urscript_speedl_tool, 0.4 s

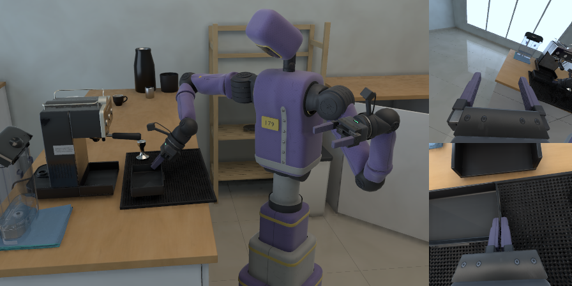R -210 577 1315, -67 73 -11, -16 0 99, 2. L 271 341 944, -93 11 -35, -37 -14 92, 68. Camera 635, 0 35 94, 100 1 0

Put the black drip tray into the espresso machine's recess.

speedl(in_tool([0.038, 0.154, 0.060, 0.07, 0.00, -0.08]), a=5) # right
rq_move(255) # right
speedl(in_tool([-0.001, -0.001, 0.002, 0.00, 0.00, 0.00]), a=5) # left
rq_move(0) # left
